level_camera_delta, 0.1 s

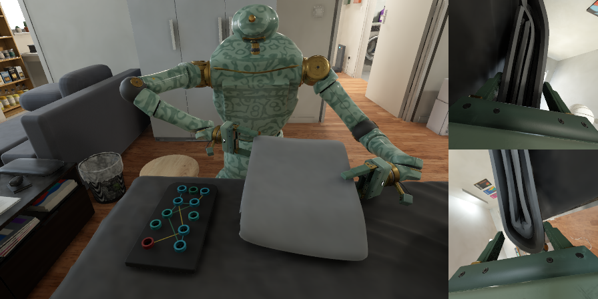R 85 396 764, 85 6 -52, 3 99 17, 82. L 305 427 546, -95 8 -29, -3 -99 -16, 82. Camera 1107, -2 47 88, 100 5 0

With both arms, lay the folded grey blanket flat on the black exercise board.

R499496502492500503490 L497481501492500502491
